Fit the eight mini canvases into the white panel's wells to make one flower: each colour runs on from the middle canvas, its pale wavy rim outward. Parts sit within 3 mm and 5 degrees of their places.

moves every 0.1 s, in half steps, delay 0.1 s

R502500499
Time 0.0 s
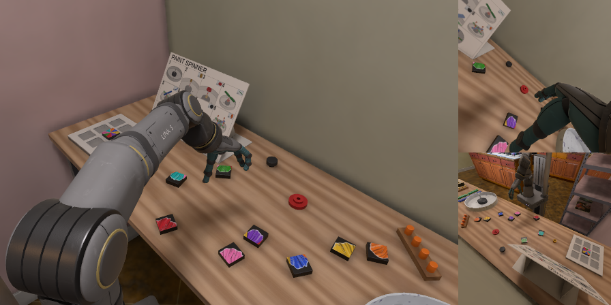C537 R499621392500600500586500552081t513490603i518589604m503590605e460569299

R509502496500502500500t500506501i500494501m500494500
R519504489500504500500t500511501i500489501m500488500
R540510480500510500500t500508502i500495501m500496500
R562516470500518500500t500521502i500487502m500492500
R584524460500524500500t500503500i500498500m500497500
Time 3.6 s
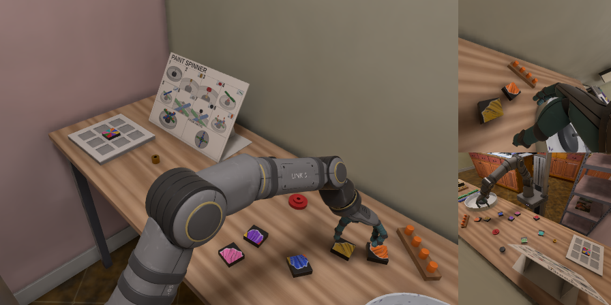C537 R575652370499600500599501484068t513499605i518580605m503580605e486584329

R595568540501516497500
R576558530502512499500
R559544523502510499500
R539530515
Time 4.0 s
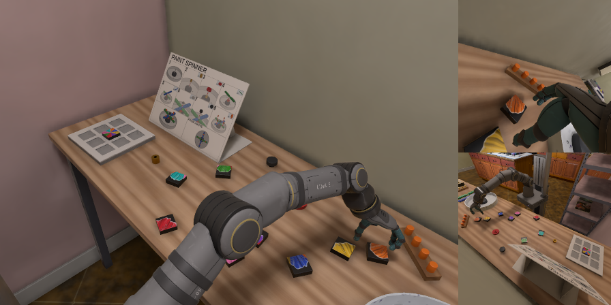C537 R591663377500600500597500475068t513499605i518580605m503580605e500604337

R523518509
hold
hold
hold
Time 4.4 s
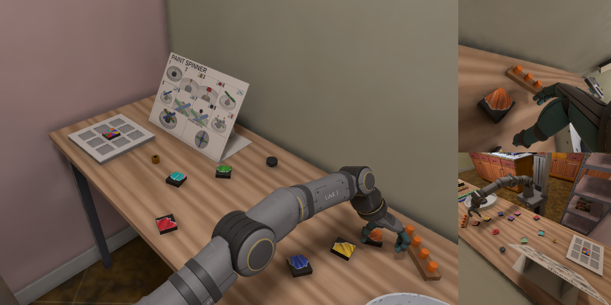C537 R596667379500600500596500473068t513499605i518580605m503580605e506615337

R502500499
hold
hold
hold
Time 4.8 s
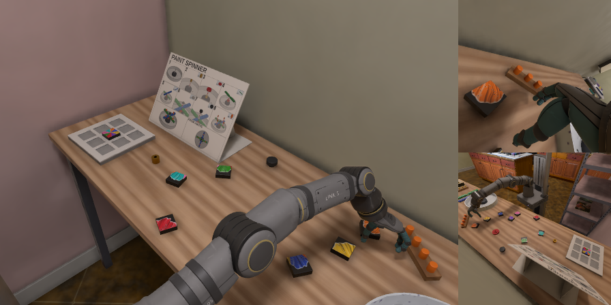C537 R596667379500600500596500473068t513499605i518580605m503580605e506615337

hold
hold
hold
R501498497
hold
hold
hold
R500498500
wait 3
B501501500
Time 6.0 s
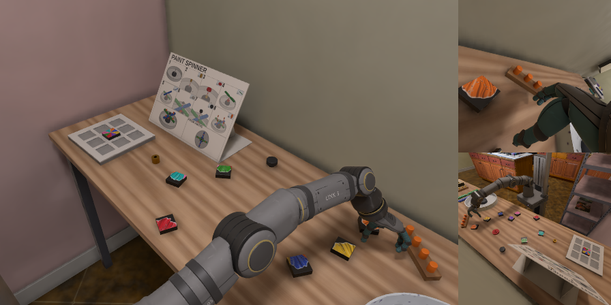C537 R596667379500600500596500473068t513499605i518580605m503580605e506615337

B506507500
B516519500
B526530500
B532536500
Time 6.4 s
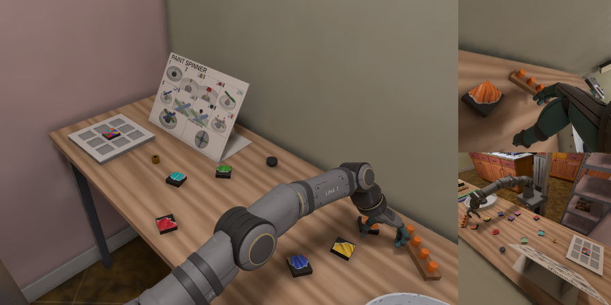C537 R597666387500600501596500473068t513499605i518580605m503580605e507615346

B530534500
B523526500
B512513500
hold
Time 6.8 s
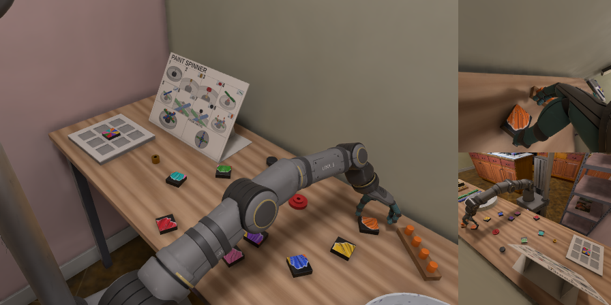C537 R600667403500600500596500473068t513499605i518580605m503580605e510615359

hold
hold
hold
hold
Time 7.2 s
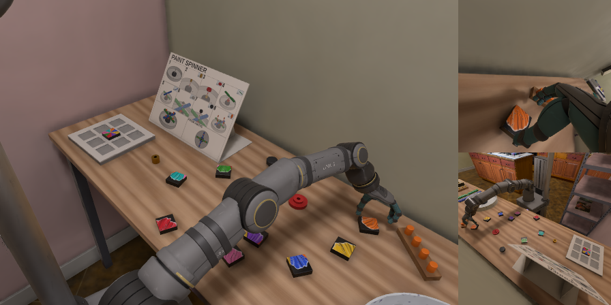C537 R600667402500600500596500473068t513499605i518580605m503580605e510615360

hold
R496510498500496500500
R493524500500490500500
R491534501500488500500
R493538500500488500500
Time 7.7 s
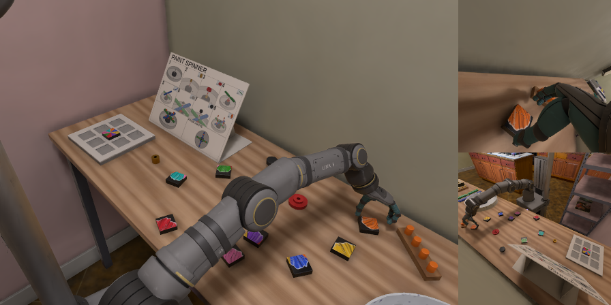C537 R600668402500600500597500474068t513499605i518580605m503580605e510614360

R496534498
R498528497
R499516498
hold
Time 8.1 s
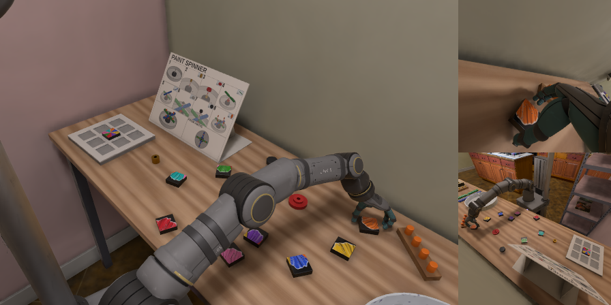C537 R599674402500600500598500480068t513499605i518580605m503580605e509613361

hold
hold
hold
Rt500505500i500494500m500494500
Rt500510500i500489500m500489500
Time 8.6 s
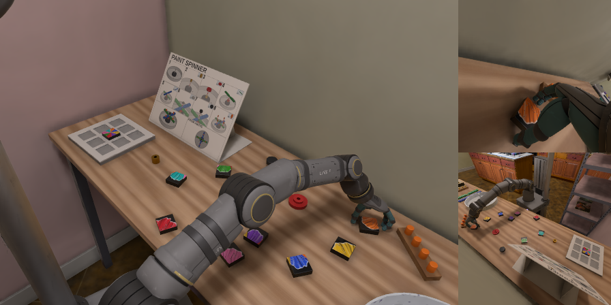C537 R598675402500600500598500480067t513500605i518579605m503579605e509613361

Rt500511500i500488500m500488500
Rt500511500i500493500m500490500
Rt500503500i500495500m500495500
Rt500499500i500499500m500500499
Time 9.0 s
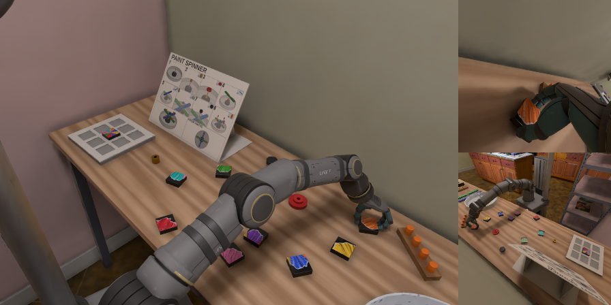C537 R598675402500600500598500480046t513509605i518568605m503568605e509613361

Rt500505500i500496500m500499500
Rt500512499i500493499m500497499
Rt501515498i500491499m500495499
hold
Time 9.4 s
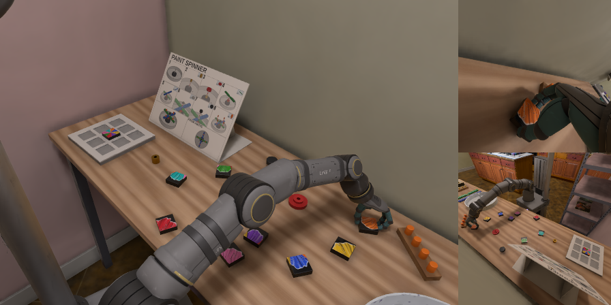C537 R598675402500600500598500480045t513510605i518567605m503567605e509613361

R502494499t501515498i500489499m500493499
R502488499
R493476500
R478462500500502500500
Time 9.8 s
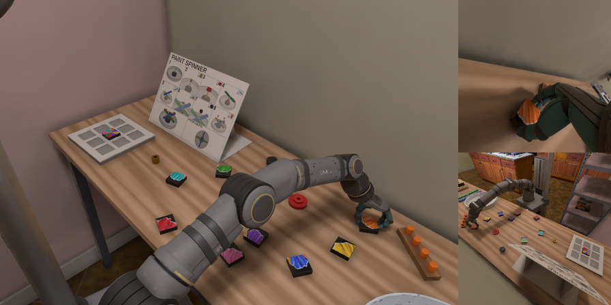C537 R598674402500600500598500480044t513510605i518566606m503567605e508612361

R455452502500504500500
R428446505500508500500
R402450506500512500500
R380460509500516500500
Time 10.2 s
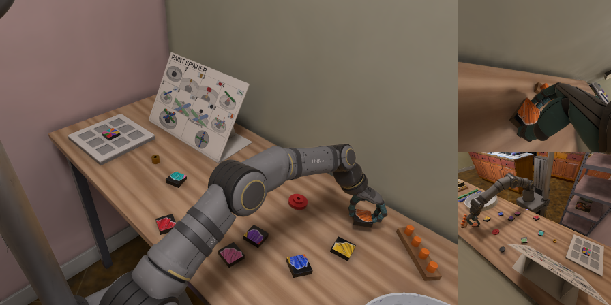C537 R591667403500600500597500477044t513510605i518566606m503567605e504605361

R364474510501518502500
R355486511499518503500
R354492510498520501500
R353498511498520501500
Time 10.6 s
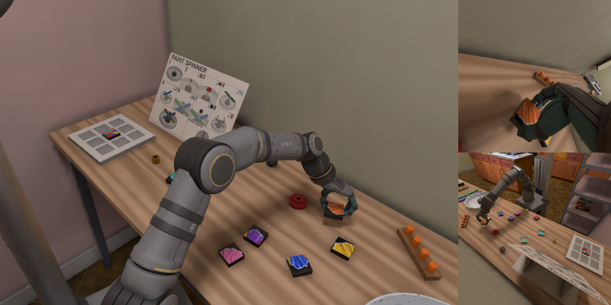C537 R567663405500600501594500467044t513510605i518566606m503567605e486590362

R353498511498520501500
R353500511498518501500
R353500511498518501500
R355500512500518500500
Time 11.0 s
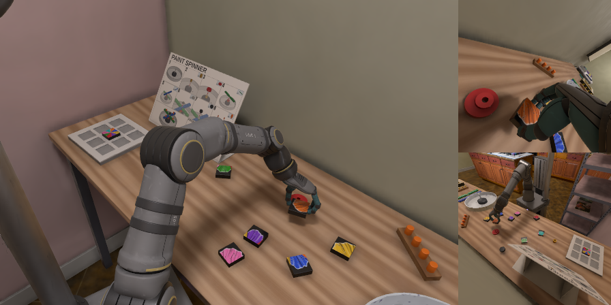C537 R544663407500600500591500458044t513510605i518566606m503567605e473584360

R355498512500520500500
R354498513501520502500
R354498513499520503500
R353500511498520501500
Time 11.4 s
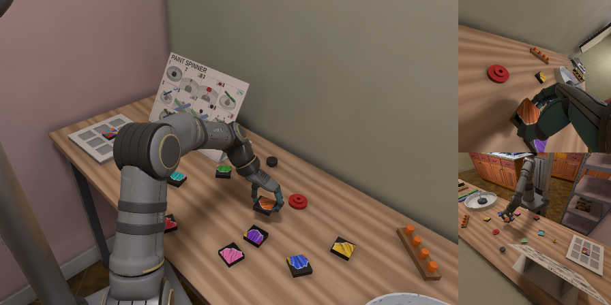C537 R521663409500600501586500448044t513510605i518566606m503566605e465581357

R360502511498518501500
R371508510498516501500
R392520508498514501500
R415534507498510501500
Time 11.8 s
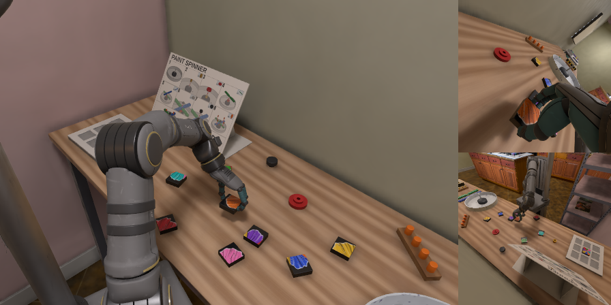C537 R502663411500600500581500441044t513510605i518566606m503566605e460580356

R440546505501508502500
R461552503
R478548500
R492538498500502500500
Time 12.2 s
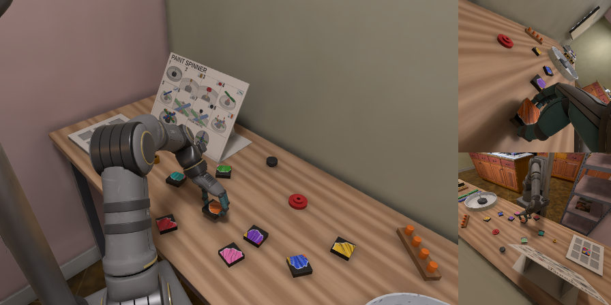C537 R492670412500600500578500438044t513510605i518566606m503566605e456583359

R497524499
hold
hold
hold
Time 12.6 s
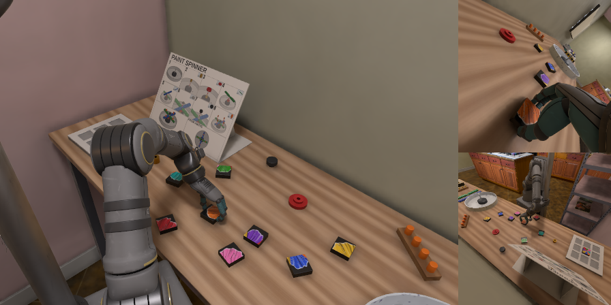C537 R491675412500600500578500437044t513510605i518566606m503566605e455585361

R502500499
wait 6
Rt501508499i499495499m500497499
R502500499t500501500i500499500m500499500
Rt500499500i500501500m500501500
Rt500499500i500502500m500502500
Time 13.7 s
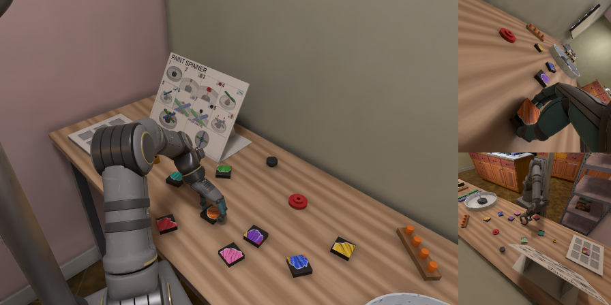C537 R491675412500600500578500437046t513509605i518567605m503567605e455585361

Rt500498500i500503500m500503500
Rt500498500i500503500m500503500
Rt500492500i500509500m500508500
Rt500491500i500511500m500510500
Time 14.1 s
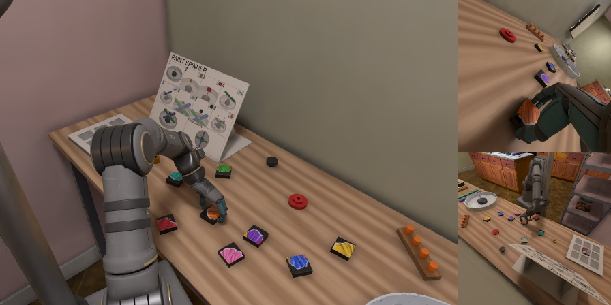C537 R491675412500600500578500437053t513506605i518571606m503571605e455585361

Rt500493500
Rm500505500
Ri500501500
hold
hold
